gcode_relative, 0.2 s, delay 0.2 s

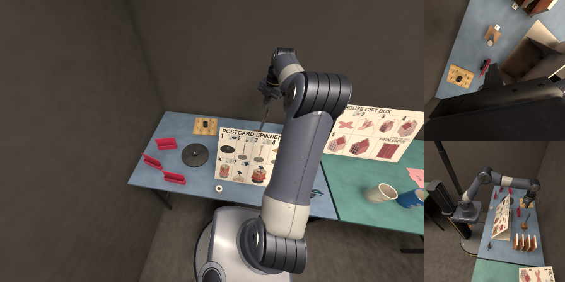R 635 -4 299, 0 0 -100, -63 -78 0, 0. Base. Head 10 53. Camera 15 166 772, 59 10 -80, 17 -99 0

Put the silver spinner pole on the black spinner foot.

G91 G1 X11.1 Y-12.1 Z-4.6 A0.0 B-0.2 C-1.3 S40.0
